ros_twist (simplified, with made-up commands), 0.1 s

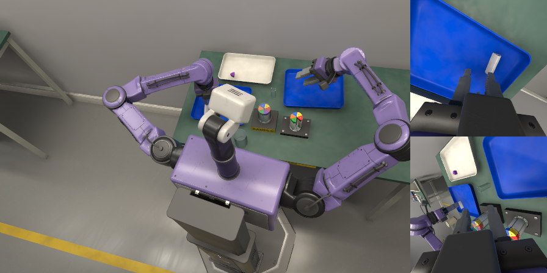R 521 -109 176, 0 71 -71, 0 -71 -71, 34. L 397 241 60, 1 -1 -100, -43 90 -1, 30. Base. Camera -252 -227 1257, 35 31 -88, 37 -91 -17

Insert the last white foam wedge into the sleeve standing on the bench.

right_twist: {linear: {x: 0.000, y: 0.000, z: 0.000}, angular: {x: 0.00, y: 0.00, z: 0.00}}
right_gripper: {position: 0.034}
left_twist: {linear: {x: -0.015, y: 0.027, z: -0.022}, angular: {x: 0.02, y: 0.01, z: -0.13}}
left_gripper: {position: 0.030}
cmd_vel: {linear: {x: 0.000, y: 0.000}, angular: {z: 0.00}}
